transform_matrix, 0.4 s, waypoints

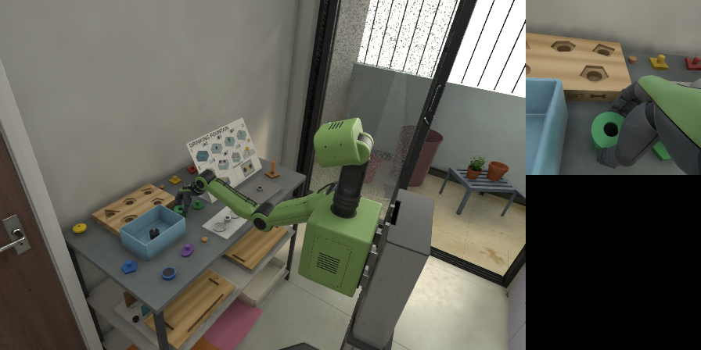R 740 -157 883, 11 35 -93, 86 -51 -8, 48, tips 15 14 124, 24 76 125, 6 77 125, -10 40 59. Base. Camera -29 709 1791, 35 -77 -53, -89 -45 7
matrix: 0.500 0.859 0.113 0.740 0.790 -0.506 0.347 -0.157 0.355 -0.084 -0.931 0.883; gripper: 0.048; thumb: 0.015 0.014 0.124; index: 0.024 0.076 0.125; middle: 0.006 0.077 0.125; ring: -0.010 0.040 0.059
base: 0.000 0.000 0.000

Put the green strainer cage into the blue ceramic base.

matrix: 0.497 0.861 0.109 0.740 0.793 -0.502 0.344 -0.157 0.351 -0.084 -0.933 0.907; gripper: 0.032; thumb: 0.017 0.040 0.119; index: 0.023 0.063 0.123; middle: 0.006 0.064 0.122; ring: -0.010 0.042 0.057
